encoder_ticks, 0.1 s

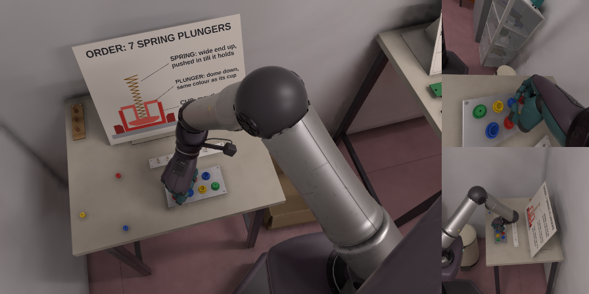R joints -42 51 -5 93 -135 -61 38, 330 347 16, 0 0 -100, -86 52 0, 1, tips 17 34 107, 19 56 108, 7 44 71, -10 41 63, -22 39 57. Torso joints 647. Base. Camera -7 271 898, 47 -3 -88, -10 -100 -2
1566,2624,1990,3104,515,1355,2485,1,17,34,107,19,56,108,7,44,71,-10,41,63,-22,39,57,647,0,0,2048

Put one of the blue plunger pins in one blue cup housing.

1566,2620,1989,3103,513,1351,2488,7,18,29,107,18,60,108,7,44,70,-10,41,63,-21,39,57,647,0,0,2048
